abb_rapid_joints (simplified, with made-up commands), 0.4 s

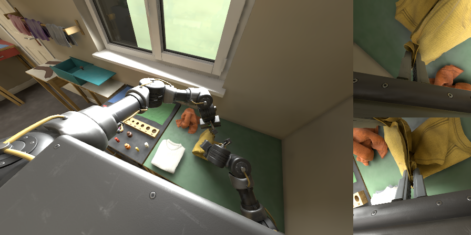R joints 9 5 -35 115 -47 -92 104, 433 -37 142, 49 14 -86, -27 -91 -30, 7. L joints 71 5 -94 72 -57 -14 -11, 559 -37 139, 13 -33 -93, -31 88 -36, 6. Torso joints 899. Base. Head 22 53. Camera 119 28 787, 56 23 -80, 37 -93 0
T_ROB_R: MoveAbsJ [9.1,4.7,-34.7,115.4,-47.4,-91.6,103.9], v10, fine, tool0;
T_ROB_R: g_MoveTo 6.9;
T_ROB_L: MoveAbsJ [70.9,5.5,-94.2,71.8,-56.5,-14.0,-10.8], v10, fine, tool0;
T_ROB_L: g_MoveTo 5.5;
Set_torso [899.2];
Set_base [0.0,0.0,0.0];
Set_head [22.0,53.0];

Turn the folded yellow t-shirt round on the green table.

T_ROB_R: MoveAbsJ [3.1,3.5,-23.5,114.8,-47.2,-88.4,92.6], v150, fine, tool0;
T_ROB_R: g_MoveTo 7.8;
T_ROB_L: MoveAbsJ [68.8,-2.1,-95.8,61.4,-54.8,-13.6,-12.3], v150, fine, tool0;
T_ROB_L: g_MoveTo 7.1;
Set_head [21.9,53.0];
